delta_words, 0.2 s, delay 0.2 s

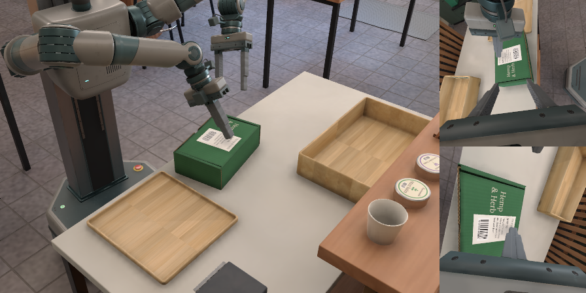R 22 814 1130, 45 85 -26, 74 -52 -43, 0. L 34 756 1301, 0 82 -57, -84 31 44, 77. Base. Camera 927, 0 61 80, 100 1 0

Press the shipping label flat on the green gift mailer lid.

R right 6 down 25 near 4 tipaway 0 open 1 L right 0 B500500500
